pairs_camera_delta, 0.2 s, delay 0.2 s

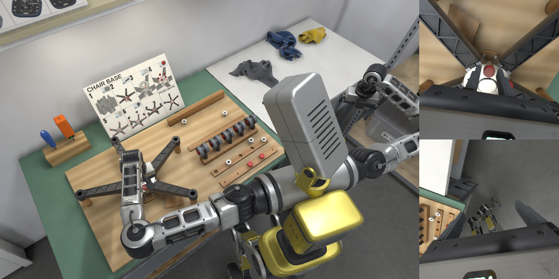R 582 -107 1137, 0 58 81, 96 23 -17, 110. L -262 187 1106, 1 58 81, -88 39 -27, 34. Base. Camera 1124, -1 -58 -81

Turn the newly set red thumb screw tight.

R: position x=+0 y=+0 z=+0 | L: position x=+0 y=+0 z=+1 rotation rx=+0.0 ry=-0.8 rz=-1.2 grip=+5
